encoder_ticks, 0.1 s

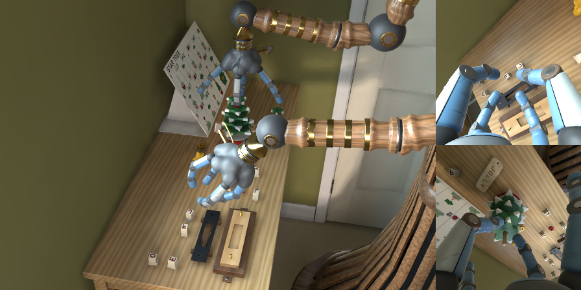R joints -18 8 0 93 0 -99 -85, 577 -79 208, 2 0 -100, -22 97 0, 33, tips 0 -26 179, 131 0 169, 0 26 179, -132 0 169. L joints 14 -24 -2 107 0 -46 95, 508 319 151, 60 11 -79, 27 -96 7, 51, tips 0 35 179, 35 0 179, 0 -35 179, -35 0 179. Torso joints 716. Base. Camera 68 1177 1034, 34 -72 -60, -91 -42 0
1843,2136,2045,3106,2047,916,1083,33,0,-26,179,131,0,169,0,26,179,-132,0,169,2206,1776,2024,3264,2052,1529,3125,51,0,35,179,35,0,179,0,-35,179,-35,0,179,716,0,0,2048

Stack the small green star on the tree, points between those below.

1844,2134,2045,3102,2047,924,1082,18,0,-23,178,131,0,169,-1,24,178,-132,0,169,2206,1776,2024,3264,2052,1529,3125,51,0,35,179,35,0,179,0,-35,179,-35,0,179,716,0,0,2048
